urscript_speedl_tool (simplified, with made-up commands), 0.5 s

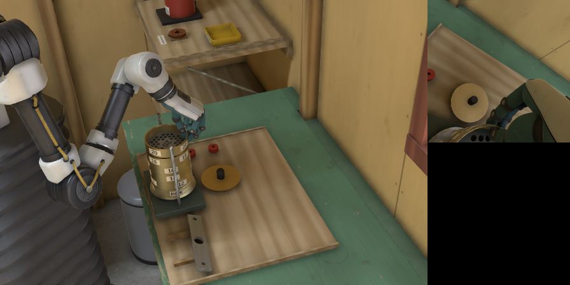R -126 829 1149, -13 99 -3, 99 13 10, 0, tips 14 41 124, 24 50 125, 7 53 124, -10 43 56, -22 42 51. Base. Camera 1820, -4 60 80, 100 7 0

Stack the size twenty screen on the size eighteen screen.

speedl(in_tool([0.000, 0.000, 0.009, 0.00, 0.00, 0.00]), a=5)
rq_move(255)
set_thumb([0.002, 0.000, 0.000])
set_index([0.000, 0.000, 0.000])
set_middle([0.000, 0.000, 0.000])
set_ring([0.000, 0.000, 0.000])
set_little([0.000, 0.000, 0.000])
set_base([0.000, 0.000, 0.000])
